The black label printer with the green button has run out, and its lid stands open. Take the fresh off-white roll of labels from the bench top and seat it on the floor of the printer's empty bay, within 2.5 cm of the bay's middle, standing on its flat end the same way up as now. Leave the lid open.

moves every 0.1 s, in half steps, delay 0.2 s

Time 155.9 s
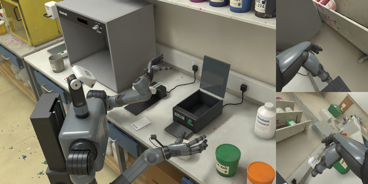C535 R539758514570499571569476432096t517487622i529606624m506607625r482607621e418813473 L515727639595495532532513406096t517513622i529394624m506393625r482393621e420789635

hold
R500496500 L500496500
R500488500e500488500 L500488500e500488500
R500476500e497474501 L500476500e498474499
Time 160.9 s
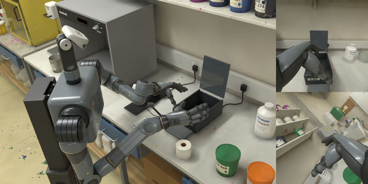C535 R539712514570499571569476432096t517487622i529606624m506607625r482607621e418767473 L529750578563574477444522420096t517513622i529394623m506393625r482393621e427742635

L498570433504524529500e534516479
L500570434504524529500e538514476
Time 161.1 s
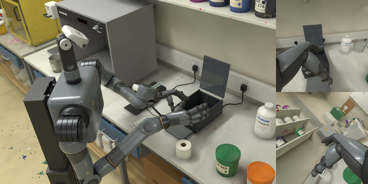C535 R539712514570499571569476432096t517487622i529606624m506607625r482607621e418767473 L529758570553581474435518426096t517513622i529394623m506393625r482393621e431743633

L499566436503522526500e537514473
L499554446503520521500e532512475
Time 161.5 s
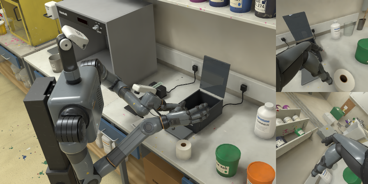C535 R539712514570499571569476432096t517487622i529606624m506607625r482607621e418767473 L528773555531590469421506439096t517513622i529394623m506393625r482393621e438747627

L501522478500508509500
L499512488500504504500
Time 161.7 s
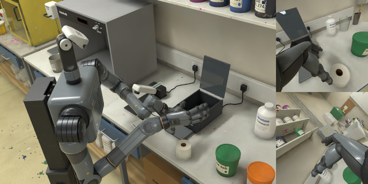C535 R539712514570499571569476432096t517487622i529606624m506607625r482607621e418767473 L528778551524592469418502443096t517513622i529394623m506393625r482393621e441748625

hold
hold
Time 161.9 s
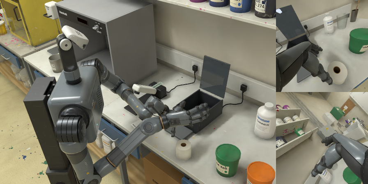C535 R539712514570499571569476432096t517487622i529606624m506607625r482607621e418767473 L528780549521593468416500445096t517513622i529394623m506393625r482393621e443748624

hold
hold
L496504485
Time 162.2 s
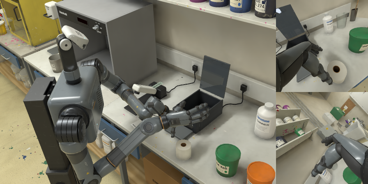C535 R539712514570499571569476432096t517487622i529606624m506607625r482607621e418767473 L527780549520593469416500446096t517513622i529394623m506393625r482393621e443749623

L493512468
L494526462
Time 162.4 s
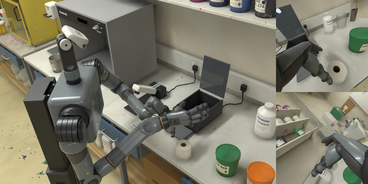C535 R539712514570499571569476432096t517487622i529606624m506607625r482607621e418767473 L527780549520593469416500445096t517513622i529394623m506393625r482393621e443749623

L497538463
L505548471
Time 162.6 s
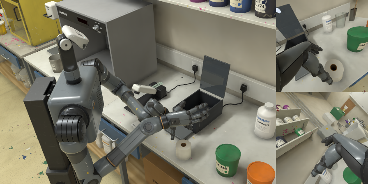C535 R539712514570499571569476432096t517487622i529606624m506607625r482607621e418767473 L526782545520593469416500446096t517513622i529394623m506393625r482393621e444750621

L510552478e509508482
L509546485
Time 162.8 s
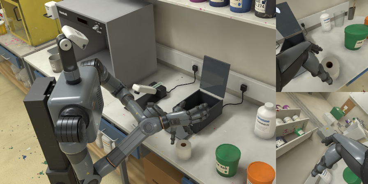C535 R539712514570499571569476432096t517487622i529606624m506607625r482607621e418767473 L526786541520593469416500445096t517513622i529394623m506393625r482393621e444752618

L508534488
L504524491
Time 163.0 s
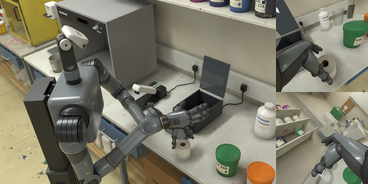C535 R539712514570499571569476432096t517487622i529606624m506607625r482607621e418767473 L528792539520593469416500446096t517513622i529394623m506393625r482393621e445753616

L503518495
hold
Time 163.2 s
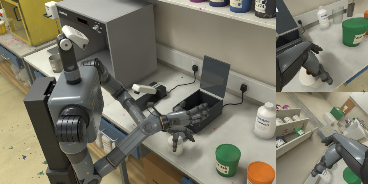C535 R539712514570499571569476432096t517487622i529606624m506607625r482607621e418767473 L528795538520593469416500446096t517513622i529394623m506393625r482393621e446754614

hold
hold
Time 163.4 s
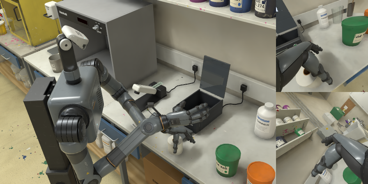C535 R539712514570499571569476432096t517487622i529606624m506607625r482607621e418767473 L528797537520593469416500446096t517513622i529394623m506393625r482393621e446754613

L489500506
L473500514
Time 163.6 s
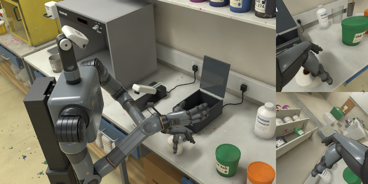C535 R539712514570499571569476432096t517487622i529606624m506607625r482607621e418767473 L528797537520593469416500446096t517513622i529394623m506393625r482393621e446754613

L463500527
L462500539e465486541
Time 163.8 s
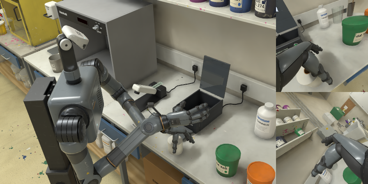C535 R540712514570499571569476432096t517487622i529606624m506607625r482607621e418767473 L527797538520593469416500446096t517513622i529394623m506393625r482393621e445754614

L468500540e471482539
L476500533
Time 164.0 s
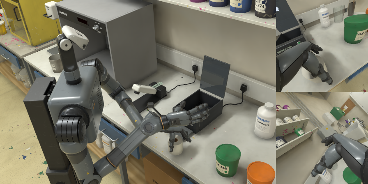C535 R539712514570499571569476432096t517487622i529606624m506607625r482607621e418767473 L523797541520593468416500446096t517513622i529394623m506393625r482393621e441754617

L488500516
L497500505
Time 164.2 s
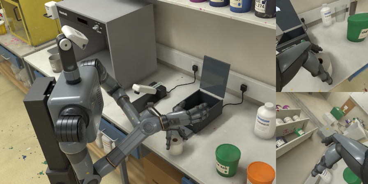C535 R539712514570499571569476432096t517487622i529606624m506607625r482607621e418767472 L520797545520593469416500445096t517513622i529394623m506393625r482393621e438752621

hold
hold
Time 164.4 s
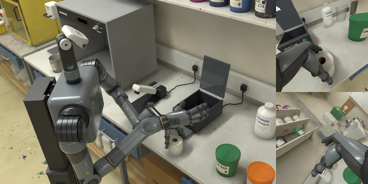C535 R539712514570499571569476432096t517487622i529606624m506607625r482607621e418767473 L519797547520593468416500445096t517513622i529394623m506393625r482393621e436751623

Lt500498501i500502501m500503500r500503500
Lt500496501i500504501m500505500r500505500
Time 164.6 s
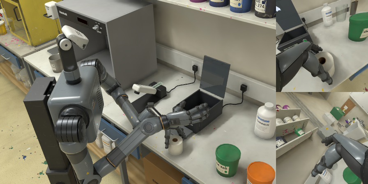C535 R539712514570499571569476432096t517487622i529606624m506607625r482607621e418767473 L519797547520593468416500445096t517513622i529394623m506393625r482393621e436751623

Lm500505500r500505500
Lt500496501i499505501m500505500r500505500
Lt500492501i499506500m500505500r500505500
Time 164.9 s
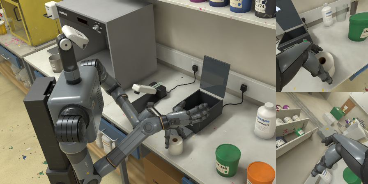C535 R539712514570499571569476432096t517487622i529606624m506607625r482607621e418767473 L519797547520593468416500445096t517511623i529396624m506396625r482396621e436751623

Lm500505500r500505500
Lt500498500i500504500m500505500r500505500
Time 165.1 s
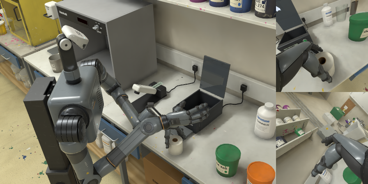C535 R539712514570499571569476432096t517487622i529606624m506607625r482607621e418767473 L519797547520593468416500445094t517509623i529399625m506398625r483399621e436751623

Lt500502500i500505500m500505500r500505500
Li500505500m500505500r500505500
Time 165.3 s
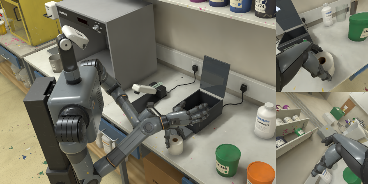C535 R539712514570499571569476432096t517487622i529606624m506607625r482607621e418767473 L519797547520593468416500445084t517503624i528404625m506402625r483402621e436751623

Li500504500m500505500r500505500
Li500504500m500505500r500505500
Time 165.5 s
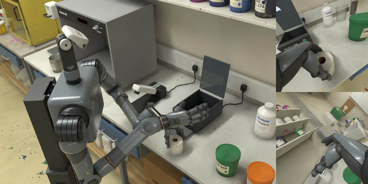C535 R539712514570499571569476432096t517487622i529606624m506607625r482607621e418767473 L519797547520593468416500445083t517504624i528405625m506405624r483405621e436751623

Li500505500m500505500r500505500
Lm500501500r500505500
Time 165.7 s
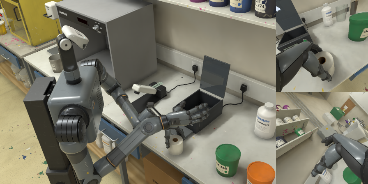C535 R539712514570499571569476432096t517487622i529606624m506607625r482607621e418767473 L519797547520593468416500445081t517505624i528409625m506408624r483408621e436751623

Lt500497500i500501500r500504500
Lt500491501i500502500m500501500
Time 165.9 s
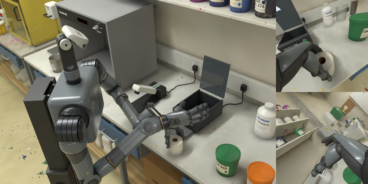C535 R539712514570499571569476432096t517487622i529606624m506607625r482607621e418767473 L519797547520593468416500445079t517506624i527411625m506410625r484411621e436751623

Lt500486502i500505500m500503500
L500496500t500487502i500507500m500504500
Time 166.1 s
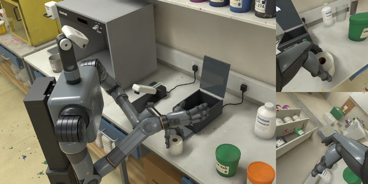C535 R539712514570499571569476432096t517487622i529606624m506607625r482607621e418767473 L519797547520593468416500445079t517506624i527411625m506410625r484413621e436751623

L500478500t500488501i499509500m500506499r500502500
L502454501t501490501
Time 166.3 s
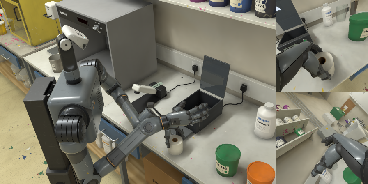C535 R539712514570499571569476432096t517487622i529606624m506607625r482607621e418767473 L519797547520593468416500445075t517502624i527411625m506410625r484415621e436751623

L505426504
L508406511500498500500m500506500e521484512
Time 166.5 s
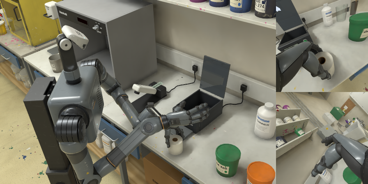C535 R539712514570499571569476432096t517487622i529606624m506607625r482607621e418767473 L519796547520593469416500445073t516500624i527411625m506410625r484415621e436751623

L515402520500496500500e526480515
L522408533500496500500e524478516
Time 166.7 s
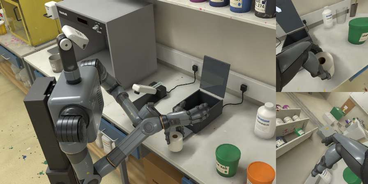C535 R540712514570499571569476432096t517487622i529606624m506607625r482607621e418767473 L519788548520593469416500445073t516501624i527412625m506411624r484416621e437750624

L532420548500494500500e517476519
L540430561500494500500e513472524
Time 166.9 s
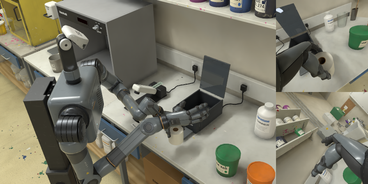C535 R539712514570499571569476432096t517487622i529606624m506607625r482607621e418767473 L521778550521593469417500444073t517501624i527412625m506411625r484417621e440748626

L546446570500494500500e507470528
L552460577501494498500e502470528
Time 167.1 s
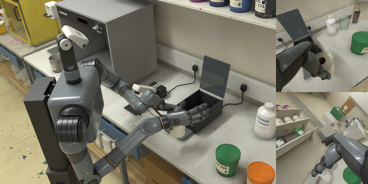C535 R539712514570499571569476432096t517487622i529606624m506607625r482607621e418767473 L524769555521593469418500442073t517501624i527412625m506411625r484417621e442745628

L554472583501494498500e499472526
L554480583500494500500e496474522
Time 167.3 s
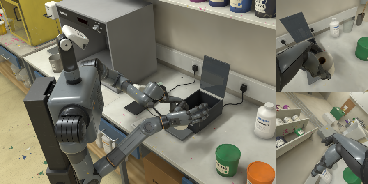C535 R539712514570499571569476432096t517487622i529606624m506607625r482607621e418767473 L529764563522593470419499441073t517501624i527412625m506411625r484417621e442742631

L553488585500494500500e498476519
L553492585501494498500e499478517
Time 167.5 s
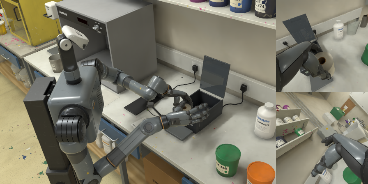C535 R539712514570499571569476432096t517487622i529606624m506607625r482607621e418767472 L535761571523593470421500439073t517501624i527412625m506411625r484417621e442739634

L553498585501494498500e502480514
L555500585e504482511
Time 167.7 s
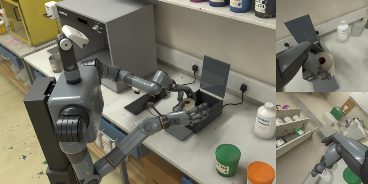C535 R539712514570499571569476432096t517487622i529606624m506607625r482607621e418767473 L541760580523593471422500438073t517501624i527412625m506411625r484417621e442736636

L555504585500496500500e507484508
L552506582e511486505
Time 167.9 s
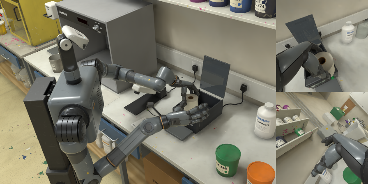C535 R539712514570499571569476432096t517487622i529606624m506607625r482607621e418767473 L547760589524593471423500436073t517501624i527412625m506411625r484417621e442734637

L545508568501496498500e512488503
L534508554
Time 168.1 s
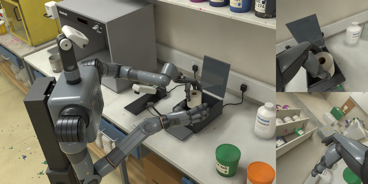C535 R539712514570499571569476432096t517487622i529606624m506607625r482607621e418767473 L553761599524593472424500435073t517501624i527412625m506411625r484417621e443732638

L524506538
L516502527
